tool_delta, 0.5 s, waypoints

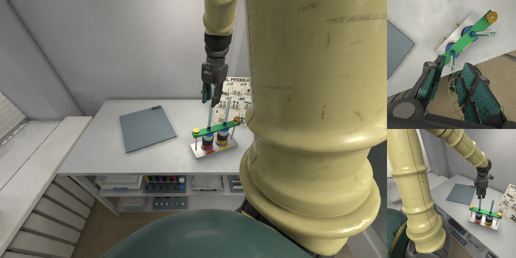R 74 366 535, -1 100 0, 78 1 -63, 32. Head -39 45. Camera 705, 0 71 70, 100 0 0

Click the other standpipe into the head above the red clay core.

R418453454500500500500 E501500
